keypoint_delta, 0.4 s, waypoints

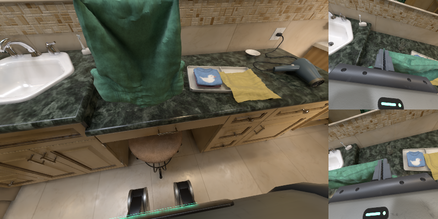R 28 16 364, -15 53 84, 98 0 17, 3. L -178 17 328, -15 53 84, 99 1 17, 3. Base. Head -8 50. Camera 430, 0 77 64, 100 0 0

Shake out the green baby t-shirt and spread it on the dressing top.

R500494504498533473507533475 L499492504499534475508534476 B500500500 E500501
